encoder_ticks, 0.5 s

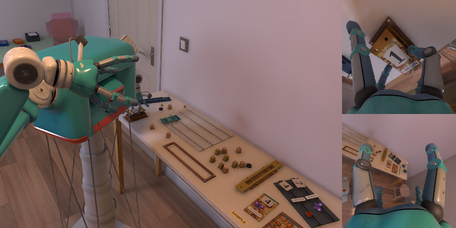R joints 33 72 23 122 -68 73 -80, 376 -285 620, 54 77 -34, 78 -61 -15, 126, tips 0 -73 123, 72 0 123, 0 72 123, -72 0 123. L joints -54 -3 47 124 40 -89 98, -74 490 50, 1 -2 -100, 88 -47 2, 52, tips 0 33 123, 89 0 114, 0 -33 123, -89 0 115. Torso joints 581. Base. Camera 728 -792 898, -35 79 -50, 90 43 5
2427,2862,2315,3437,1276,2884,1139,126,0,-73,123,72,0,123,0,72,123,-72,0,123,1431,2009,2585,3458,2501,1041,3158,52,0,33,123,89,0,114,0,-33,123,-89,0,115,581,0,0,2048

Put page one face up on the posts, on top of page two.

2427,2862,2315,3437,1276,2884,1139,126,0,-73,123,72,0,123,0,72,123,-72,0,123,1443,2003,2574,3426,2483,1068,3145,37,0,31,122,93,0,111,0,-31,123,-92,0,111,581,0,0,2048
